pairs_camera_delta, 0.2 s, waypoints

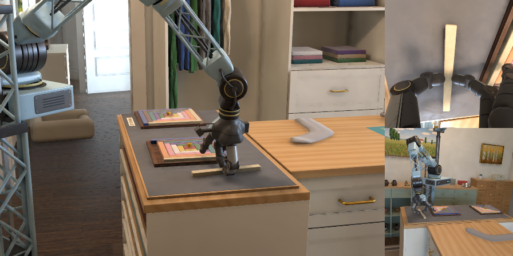R 96 125 1651, -5 91 42, -29 -42 86, 13, tips 0 -20 157, 30 119 161, 0 16 160, -30 116 164. Base. Camera 575, 0 -97 -26

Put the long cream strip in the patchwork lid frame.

position x=+0 y=-16 z=-4 rotation rx=+0.0 ry=+0.2 rz=+0.1 grip=-13 thumb thumb_x=+0 thumb_y=+3 thumb_z=-1 index index_x=+0 index_y=-8 index_z=+6 middle middle_x=+0 middle_y=-2 middle_z=-1 ring ring_x=+0 ring_y=+0 ring_z=+0 | base forward=+0 left=+0 turn_left=+0.0
